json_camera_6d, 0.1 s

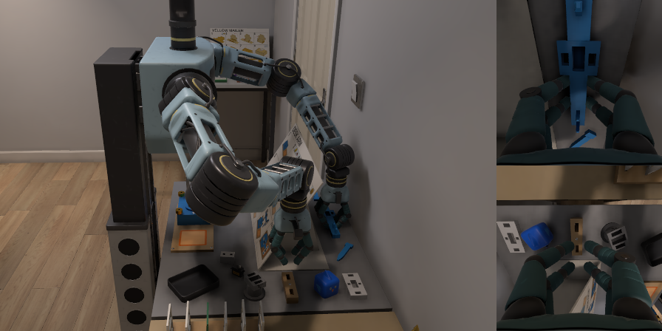R 100 215 1088, -2 90 44, -100 2 -7, 13, tips 18 -14 131, 19 15 131, -19 15 131, -19 -15 131. L 259 174 1407, -2 90 43, 100 -1 7, 17, tips 18 15 130, 19 -18 131, -19 -18 131, -19 15 130. Base. Camera 1572, 2 -90 -43
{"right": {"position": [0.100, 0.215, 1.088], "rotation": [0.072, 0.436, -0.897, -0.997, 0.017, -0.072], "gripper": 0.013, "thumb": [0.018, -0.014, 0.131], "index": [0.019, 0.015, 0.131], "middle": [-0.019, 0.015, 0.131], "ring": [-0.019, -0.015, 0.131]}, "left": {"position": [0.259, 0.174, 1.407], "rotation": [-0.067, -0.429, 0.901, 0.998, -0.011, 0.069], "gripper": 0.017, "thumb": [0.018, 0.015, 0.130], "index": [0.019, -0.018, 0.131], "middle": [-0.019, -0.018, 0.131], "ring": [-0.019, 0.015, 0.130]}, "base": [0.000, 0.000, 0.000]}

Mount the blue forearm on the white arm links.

{"right": {"position": [0.100, 0.215, 1.087], "rotation": [0.072, 0.434, -0.898, -0.997, 0.017, -0.072], "gripper": 0.013, "thumb": [0.018, -0.015, 0.131], "index": [0.019, 0.015, 0.131], "middle": [-0.019, 0.014, 0.131], "ring": [-0.019, -0.014, 0.131]}, "left": {"position": [0.258, 0.147, 1.394], "rotation": [-0.067, -0.429, 0.901, 0.998, -0.011, 0.069], "gripper": 0.002, "thumb": [0.018, -0.008, 0.118], "index": [0.019, 0.019, 0.107], "middle": [-0.019, 0.019, 0.108], "ring": [-0.019, -0.019, 0.109]}, "base": [0.000, 0.000, 0.000]}
